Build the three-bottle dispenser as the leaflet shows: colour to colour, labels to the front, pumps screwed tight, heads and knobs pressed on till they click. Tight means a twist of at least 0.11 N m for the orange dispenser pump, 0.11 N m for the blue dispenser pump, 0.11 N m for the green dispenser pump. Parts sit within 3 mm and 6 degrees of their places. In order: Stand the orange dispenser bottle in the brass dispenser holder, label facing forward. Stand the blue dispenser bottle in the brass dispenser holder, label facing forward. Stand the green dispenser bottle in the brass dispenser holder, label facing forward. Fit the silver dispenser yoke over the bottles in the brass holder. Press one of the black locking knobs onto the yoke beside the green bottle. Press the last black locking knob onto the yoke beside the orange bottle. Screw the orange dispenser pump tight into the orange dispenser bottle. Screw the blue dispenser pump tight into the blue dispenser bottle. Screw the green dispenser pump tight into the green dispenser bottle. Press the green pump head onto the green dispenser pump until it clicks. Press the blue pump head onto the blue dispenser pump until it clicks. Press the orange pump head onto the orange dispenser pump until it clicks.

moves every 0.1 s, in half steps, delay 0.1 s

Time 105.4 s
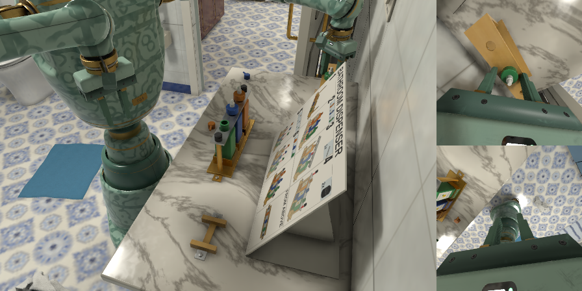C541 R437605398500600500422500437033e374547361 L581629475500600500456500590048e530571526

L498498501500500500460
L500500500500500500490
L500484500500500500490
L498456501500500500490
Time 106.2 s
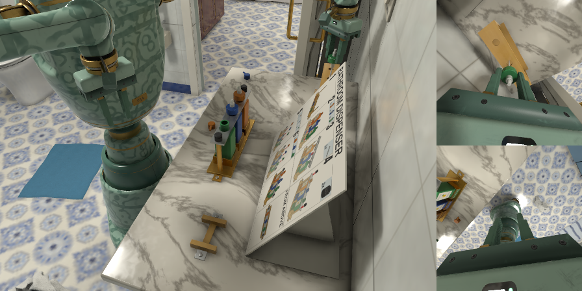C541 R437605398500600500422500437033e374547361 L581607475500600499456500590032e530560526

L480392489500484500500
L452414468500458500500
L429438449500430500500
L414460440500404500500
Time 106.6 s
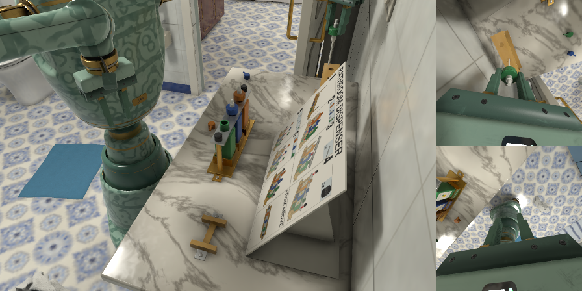C541 R437605398500600500422500437033e375547361 L570587467501600500426501567032e528549524

L408476436499390503500
L405484433499386503500
L405488433499386503500
L405492433498388501500e474446470
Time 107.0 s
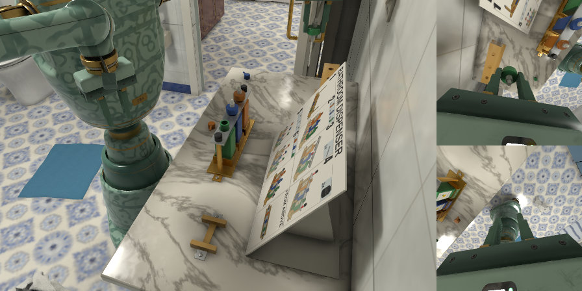C541 R437605398500600500422500437033e375547361 L553583455501600500400501499032e524539521

L405494433498388501500e467440462
L403496434498386501500e468452455
L403498434496386502500e473468455
L405502433496386502500e474480448
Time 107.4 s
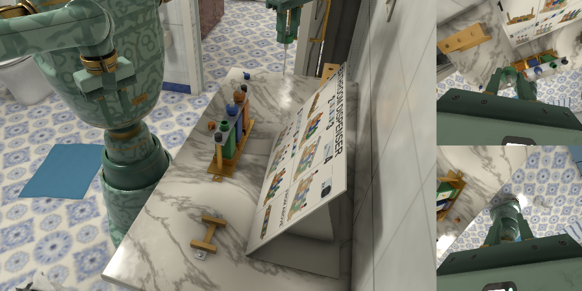C541 R437605398500600500422500437033e375547361 L532583441501600500434501425032e518528512

L404502432498386501500e474488442
L403504434498386501500e474494442
L402508432496386502500e463486437
L405514433496388502500
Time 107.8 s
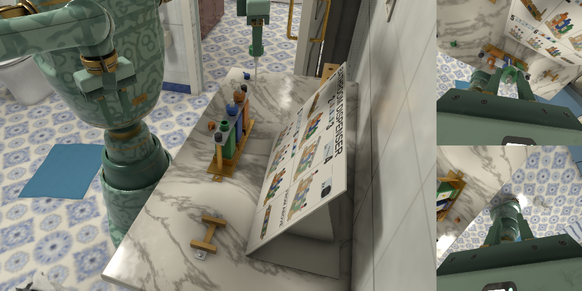C541 R437605398500600500422500437033e375547361 L510584425500600501523500403032e511525499

L412524439498402501500
L428540452498434501500
L455544469498464501500
L481534486
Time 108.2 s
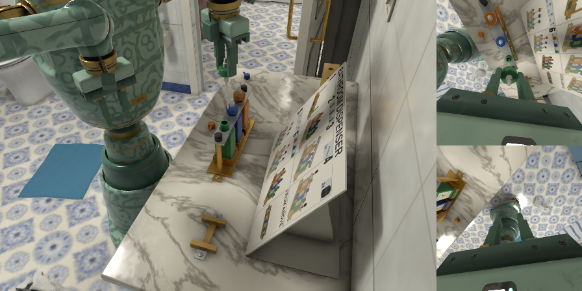C541 R437605398500600500422500437033e375547361 L497591416500600501561501421032e501523487

L497520497498496501500
hold
hold
hold
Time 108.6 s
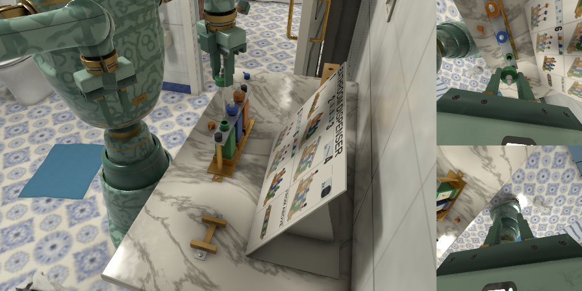C541 R437605398500600500422500437033e374547361 L496594416500600500562500422032e501524487

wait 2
L500508500
L500520500
L500536500
L500550500
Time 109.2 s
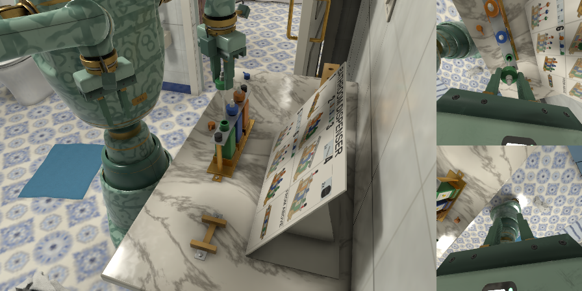C541 R437605398500600500422500437033e374547361 L496598415500600500562500422032e502526486

L500566500
L500576500
L500572500
L501558502
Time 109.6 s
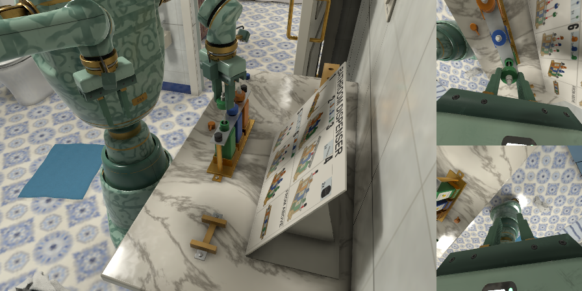C541 R437605398500600500422500437033e374547361 L497613415500600501562501422032e505533483

L499538503
L498522501
L500508500
hold
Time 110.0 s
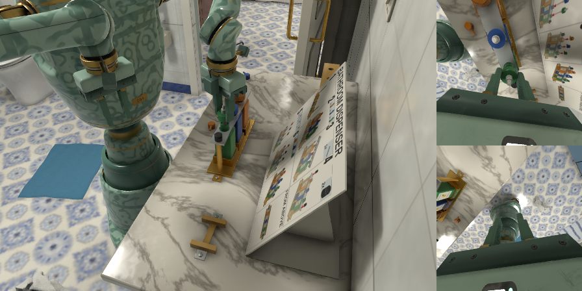C541 R437605398500600500422500437033e374547361 L497619415500600500562500422032e506536482

hold
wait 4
L496506500
L492514497
L494514500
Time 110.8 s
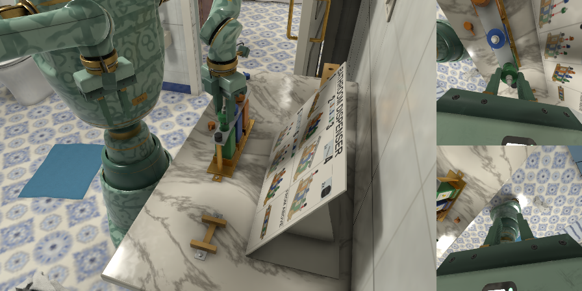C541 R437605398500600500422500437033e374547361 L496620415500600500562500422032e505537481

L500512504
L502510506
L504510505
L501508502
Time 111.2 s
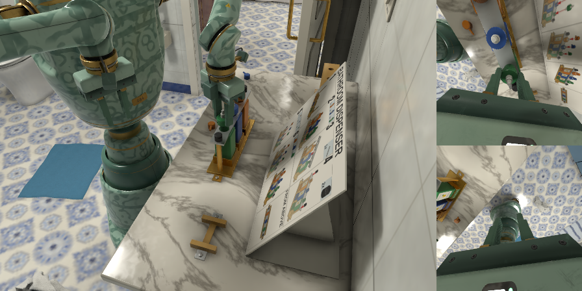C541 R437605398500600500422500437033e374547361 L496623416500600500562500422032e506538481

L501512502
L500514500
hold
hold
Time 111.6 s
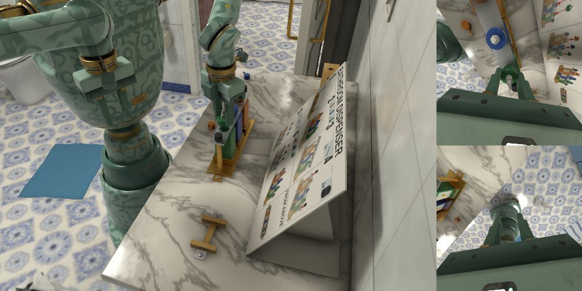C541 R437605398500600500422500437033e374547361 L496623415501600500562499422032e506538481

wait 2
L501500502
L501488502
L501480502
L499478503
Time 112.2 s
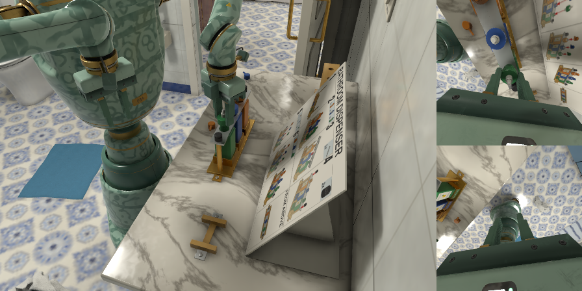C541 R438605398500600500422500437033e375547361 L496621416500600500562500422032e506537482

hold
hold
L499498498
hold
